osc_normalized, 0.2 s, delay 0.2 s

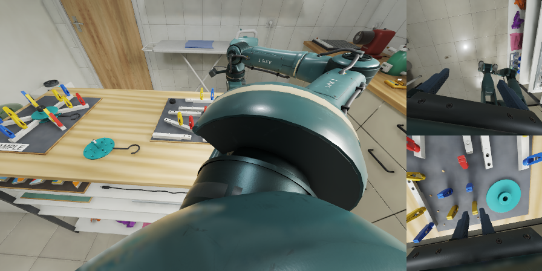R 199 -631 84, 1 -1 -100, 37 -93 1, 24. L 292 320 165, 0 0 -100, 0 -100 0, 110. Base. Head -65 45. Camera 64 -73 458, 30 -64 -70, -90 -43 0

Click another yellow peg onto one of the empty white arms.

[0.001, -0.001, -0.027, 0.000, 0.000, 0.000, 0.56, 0.000, 0.000, 0.000, 0.000, 0.000, 0.000, -1.00, 0.000, 0.000, 0.000, 0.000, 0.000]
